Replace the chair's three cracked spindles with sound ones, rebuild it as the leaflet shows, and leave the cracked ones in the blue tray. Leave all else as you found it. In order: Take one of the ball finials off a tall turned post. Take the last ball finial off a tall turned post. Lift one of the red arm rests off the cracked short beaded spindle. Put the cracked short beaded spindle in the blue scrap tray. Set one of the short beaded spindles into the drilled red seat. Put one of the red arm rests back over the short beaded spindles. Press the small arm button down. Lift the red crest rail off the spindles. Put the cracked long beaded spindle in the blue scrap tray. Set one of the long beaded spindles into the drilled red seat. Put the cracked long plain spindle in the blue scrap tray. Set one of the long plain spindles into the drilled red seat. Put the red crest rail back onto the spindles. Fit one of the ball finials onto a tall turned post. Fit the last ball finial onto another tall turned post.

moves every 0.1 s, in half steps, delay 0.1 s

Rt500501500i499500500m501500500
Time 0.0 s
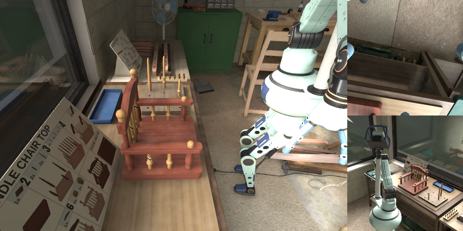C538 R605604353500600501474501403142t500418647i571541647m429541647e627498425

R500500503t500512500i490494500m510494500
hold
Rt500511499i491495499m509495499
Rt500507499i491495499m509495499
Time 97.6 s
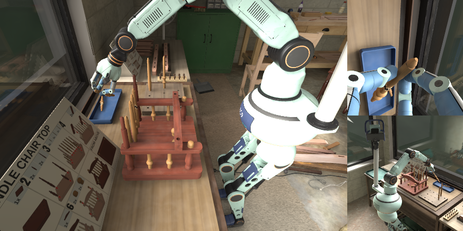C538 R426608435446584503421448531005t500480646i506502647m496502647e533511432

R471554576540462479500
R472556580538464477500
R475558580537466478500
R481566570531472481500
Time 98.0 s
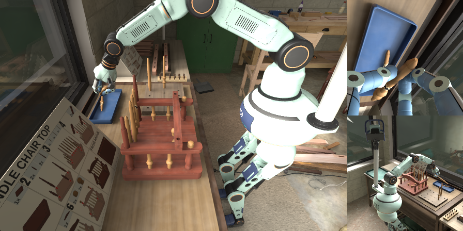C538 R420620453458590515409459493005t500480646i506502647m496502647e524530438

R486572554524480485500
R492568528513490494500
R498558507
R500534500501500502500
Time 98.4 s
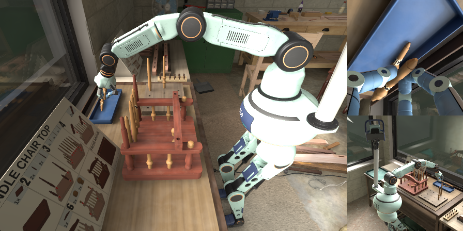C538 R418635463464591522408470475005t500480646i506502647m496502647e520545440

hold
hold
hold
R499516498
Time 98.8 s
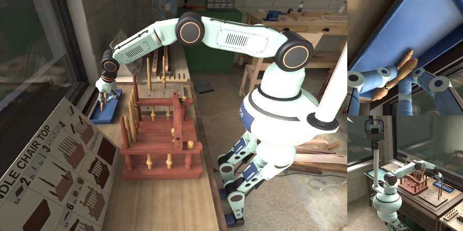C538 R418637463464590523408470475005t500480646i505502647m496502647e520546440

R500532500
R500538500
R500532500
R500528500
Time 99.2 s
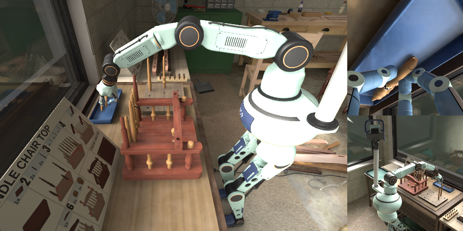C538 R418644463464590523408470476005t500480646i506502647m496502647e519552440

R500524500
R500514500
R500506500
hold
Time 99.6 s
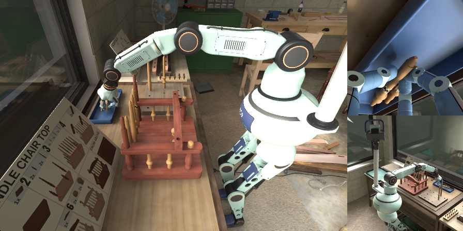C538 R418648463464590523408469476005t500480646i506502647m496502647e519554440

hold
Rt500517492i476487482m523487482
Rt500506498i491495495m509495495
Rt500499500i501500500m499500500
Rt500497500i503502500m497502500
Rt500496499i504502499m496502499
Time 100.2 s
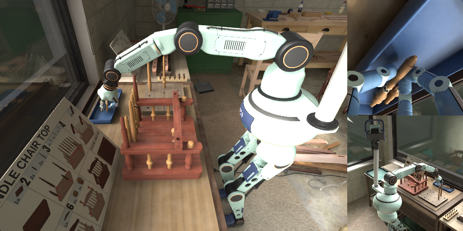C538 R418648463464590523408469476007t500478647i507503648m495503648e519554440

Rt500490500i514508499m485509499
Rt500490500i513508499
Rt500496500i510507500
Rt500502500m495503500
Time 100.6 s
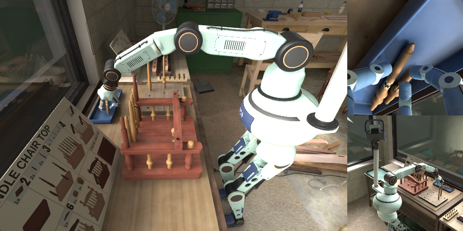C538 R418648463464590523408469476033t500468646i519510646m482510647e519554440

hold
Rt500504500
Rt500505500
hold
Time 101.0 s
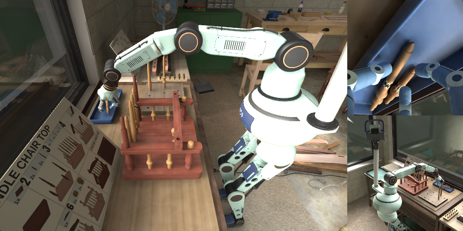C538 R418648463464590523408469476034t500472646i521512647m479512647e519554440

R500496500t500498500i504503500m496503500
R500474500
R501446502m496502500
R509428508500498497500i502501500
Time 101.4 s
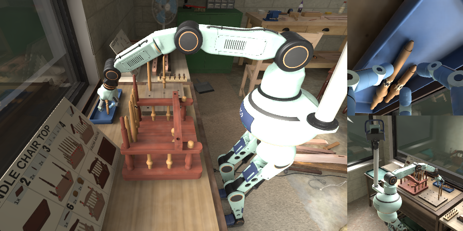C538 R418644463464590523408469475040t500472646i524514647m476514647e519549440

R523424514501492492500
R545426530501484486500
R564434543501478480500
R577436549500476479500
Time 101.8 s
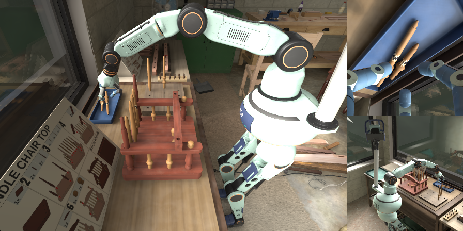C538 R425628467468593521409476467042t500471646i525515647m475514647e524531443

R582440548500476479500
R580442547499476480500
R580442547499476480500
R582442548497476481500
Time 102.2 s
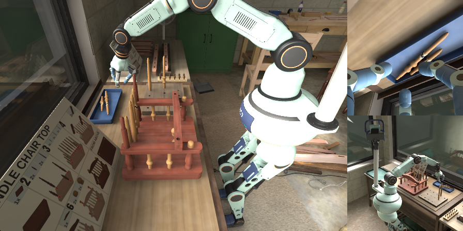C538 R443615477478596515414488451042t500471646i525515647m475514647e533514449

R585444548497476484500
R585446548497476484500
R583448550497478487500
R584450554497478487500
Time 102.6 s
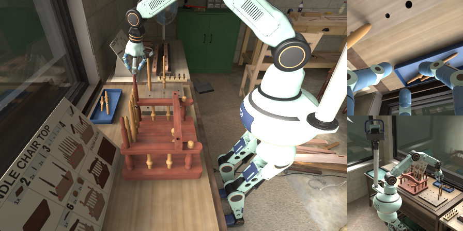C538 R461603487487599510423496436042t500471646i525515647m475514647e544501454

R583452555497476487500
R579454561496474490500
R578454565496474490500
R576452569495474488500
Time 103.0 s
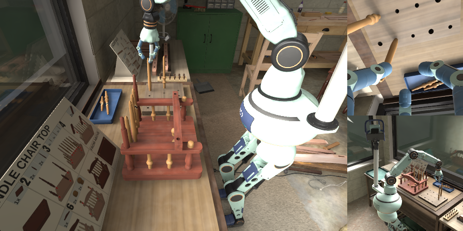C538 R479592500492600505436499423042t500471646i525515647m475514647e554493458

R569458567495476488500
R557484559495478488500
R541516547496482490500
R519540525
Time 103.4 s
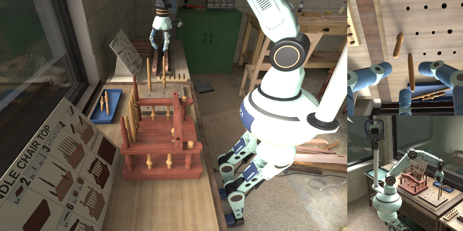C538 R494587513499600500450500413042t500471646i525515647m475514647e558493464

R505548509
R500530500
R500510500500500500500
hold
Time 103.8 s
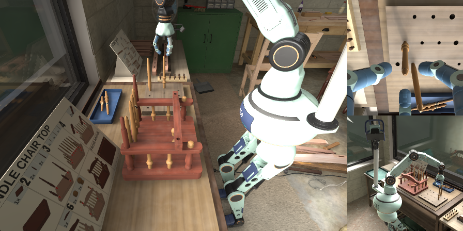C538 R495594515501600500452501412042t500471646i525515647m475514647e557495466

hold
R494518500t500504501i495497500m504498500
R492534499
R492540499t500505500m504498500
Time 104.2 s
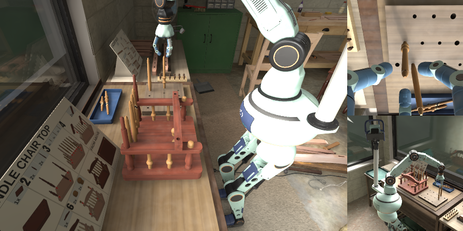C538 R494598515501600500452500412036t500474647i522513647m477513647e555497467

R494540500t500506500i495497500m505497500
R497538500t500506500i495497500
R498532501t500505500i495497500m505497500
R500518500t500506500i495497500m505497500
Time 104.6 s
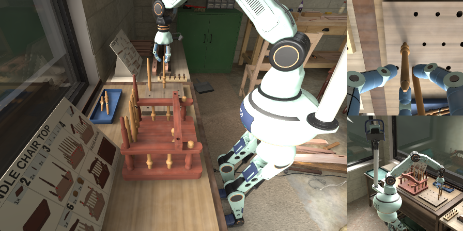C538 R493606515501600500452500412024t500481647i517510647m482511647e552500469

R500506500t500506500i495497500m505497500
Rt500506500i495497500m505497500
Rt500506500i495497500m505497500
Rt500506500i495497500m505497500
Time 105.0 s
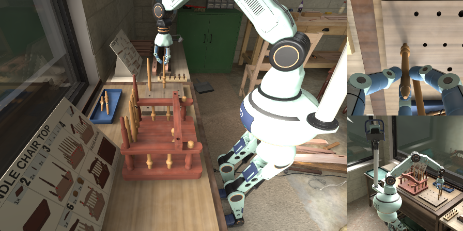C538 R493607515501600500452500412012t500487647i512507647m487508647e552500469

Rt500502499i498499499m501499499
Rt500504497i494497496m505497496
Rt500507496i490494494m510494494
R500496500t500509495i488493493m512493493
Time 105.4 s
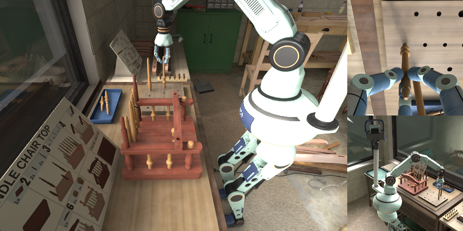C538 R493606515501600500452500412008t500489646i510506647m488507646e552500469

R500476500
R499454498
R488444486
R472448471
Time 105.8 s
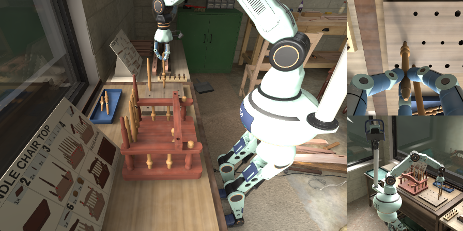C538 R492598514501600500452500412007t500490646i510506647m488507646e554497467

R453464448502500499500
R437482428
R432492419502500499500
R433494417502500499500
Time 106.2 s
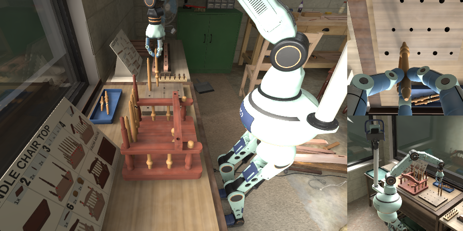C538 R480593500502600502452502412007t500490646i510506647m488507646e550498460

R438494416
R442494412500502500500
R445494410
R450492409500502500500
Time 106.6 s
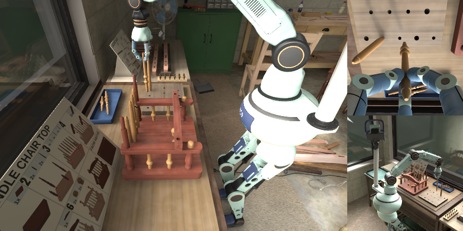C538 R469592484503600502451503413007t500490646i510506647m488507646e545501454

R454492407
R457492405500502500500
R460492402
R466492403
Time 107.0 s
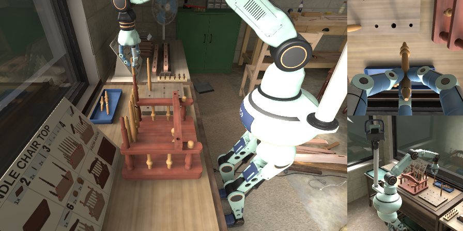C538 R458590463503600503450504413007t500490646i510506647m488507646e539504445

R470492401
R473492399
R480494398
R485496397
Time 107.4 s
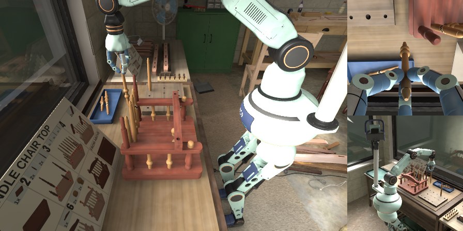C538 R451588438503600504450504413007t500490646i510506647m488507646e535508433

R489494396
R494496399
R502496395497500500500i488495494m512495494
R509494397
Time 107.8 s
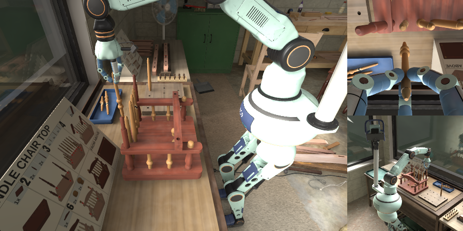C538 R450587416503600503450504414007t500490646i510506647m488507646e534511423

R521490397497498500500
R535490403497498503500
R554492416497498503500
R567498434497496503500
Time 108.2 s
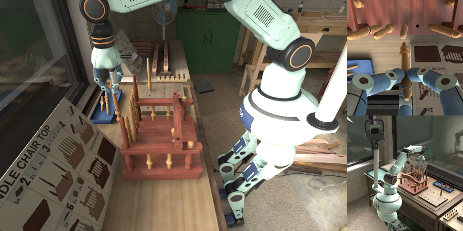C538 R457585394501600502451502413007t500490646i510506647m489507646e539505414

R557518459
R535540483
R515548495t500507497i488494493
R503542500
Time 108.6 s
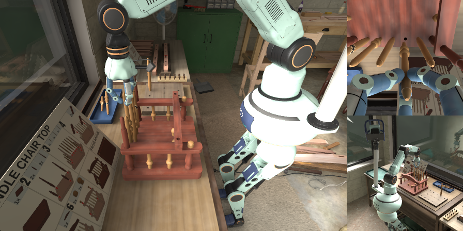C538 R466592389500600501452501412007t500490646i510506647m489507646e544500412

R501526502
R500508500
hold
hold
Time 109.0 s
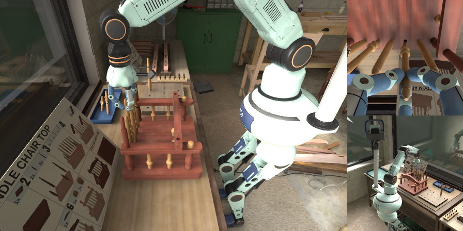C538 R466596389500600501452501412007t500490646i510506647m489507646e543501412

R504508499
R507516499
R504518499
R502516499
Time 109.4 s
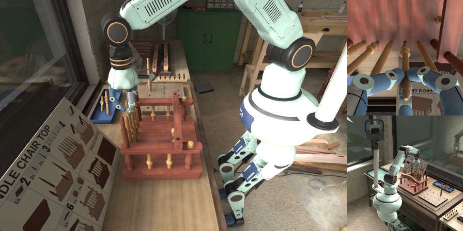C538 R467598388500600501452501412007t500490646i510506647m489507646e543501412

R500516500
R500516500
R500510500
hold
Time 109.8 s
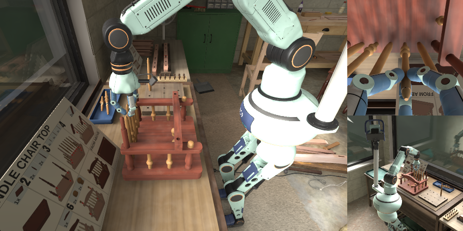C538 R467601388500600501452501412007t500490646i510506647m489507646e542502411

hold
R501514502i487495493m512494494
R500528503
R498522501
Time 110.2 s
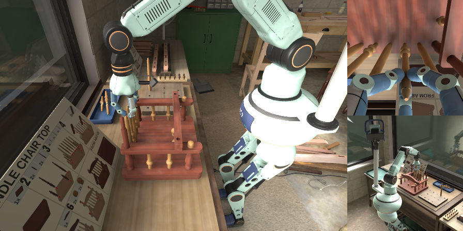C538 R467604389501600501452501412007t500490646i510506647m488507646e541504411

hold
hold
Rt500505497i491496495m509495495
Rt500502499i497499498m503498498
Rt500499500i501501500m499501500
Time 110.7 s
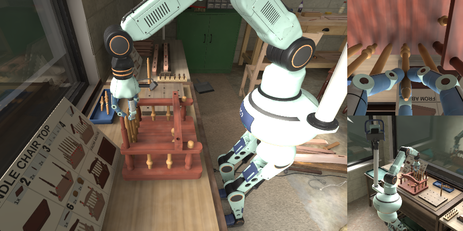C538 R467605389500600501452501412008t500489646i510506647m488507646e541504411

Rt500497500i503502500m497502500
Rt500495500i504502500m496503500
Rt500492500i505503500m495503500
Rt500494500i504502500m498501500
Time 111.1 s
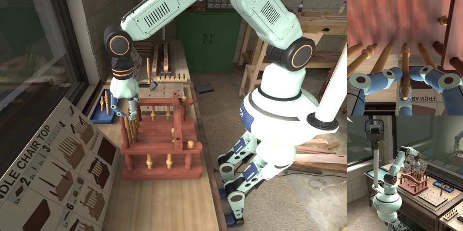C538 R467605389500600501452501412016t500486646i513508647m485509646e541504411

Rt500497500
Ri501500500
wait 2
R500472500t500494500i505503500m495503500
R501442502
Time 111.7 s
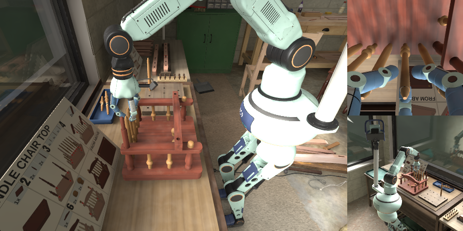C538 R467605389501600501452501412022t500481646i516510647m483510646e542503411

R503428503498508504500
R501434504494520508500
R502456509491534514500
R505482512489546518500
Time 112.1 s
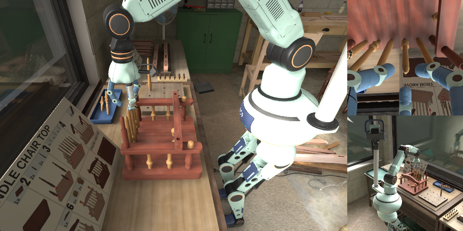C538 R467590389496600498443496418033t500475646i521513647m479513646e548495414

R507494515486550520500
R509498516483550520500
R509502516483548520500
R509504516482548519500
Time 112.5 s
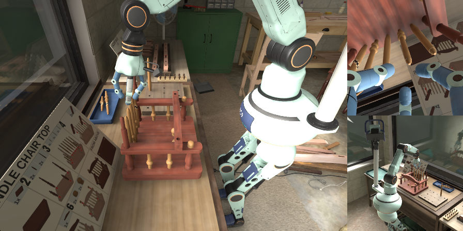C538 R468589392479597492419478445034t500475646i521513647m478513647e557487418

R510506521480548520500
R511506522479544521500
R511506522477544523500
R511506525477544523500
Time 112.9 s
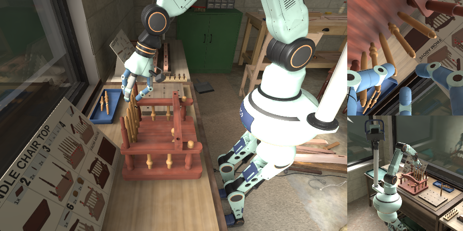C538 R470590396460591488411459481034t500475646i521513647m478513647e564482421

R509506529475544519500
R509502532472544519500
R509500535469544516500
R512500538466544513500
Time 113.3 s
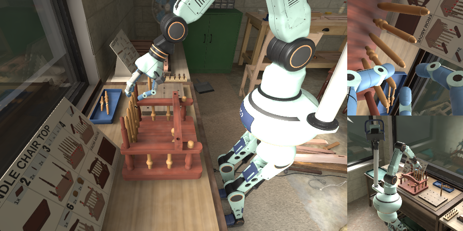C538 R471591403443581487419446520034t500475646i521513647m478513647e569479424

R509506540464542513500
R507516539461538513500
R509522537458536513500
R510524536458534515500
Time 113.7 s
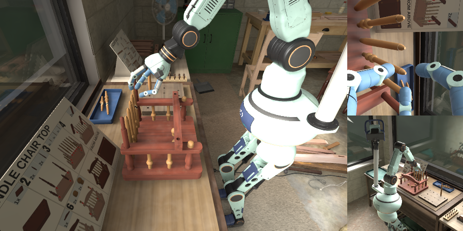C538 R473592411431571485436450558034t500475646i521513647m478513647e568479427

R515524532458530518500
R519524534456530517500
R522518534458528518500
R525514534456526520500
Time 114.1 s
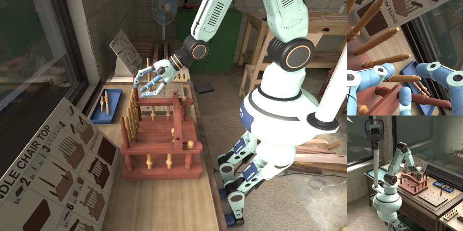C538 R476597418419556482459468585034t500475646i521513647m478513647e561483430

R527510535457524521500
R526508536459524520500
R512512529465520517500
R493520519475514514500
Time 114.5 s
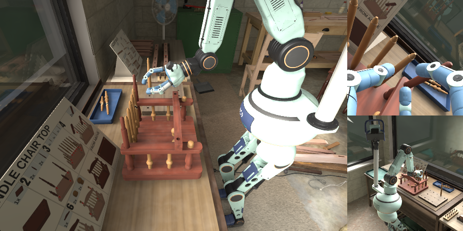C538 R481598425410540483477490597034t500475646i521513647m478513647e554488434

R474526507487508509500
R463528497
R475520495
hold
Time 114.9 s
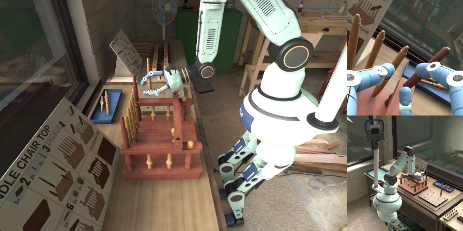C538 R476604427406532484484501599034t500475646i521513647m478513647e544498435

R500500500
hold
Rt500491500i494496500m507496500
Ri494496501m506496501
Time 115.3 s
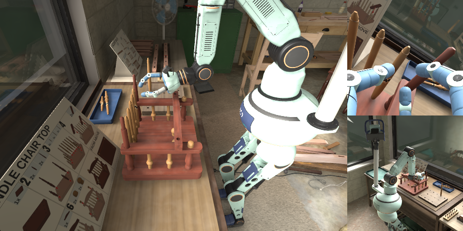C538 R476604426406532484484500599034t500475646i521513647m479513647e544498435

Ri494496501m506496501
Ri493496500m507496500
Ri494496499m506496499
hold
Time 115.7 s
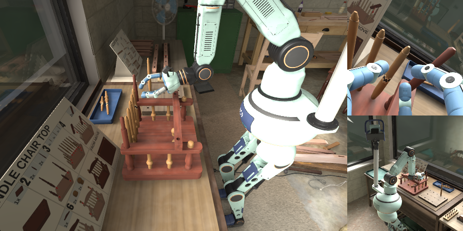C538 R476604426406532484484500599027t500466647i514508648m486508647e544498435

hold
hold
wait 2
R485504498
R472510495
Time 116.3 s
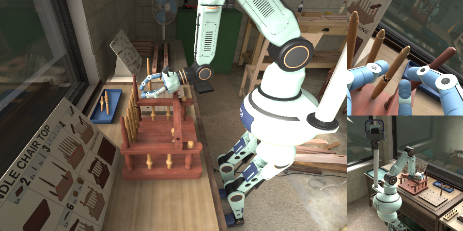C538 R475604426406532484484500599022t500466646i510506647m489506647e543498434

R466512495
R469510495
R476508494
R485506492
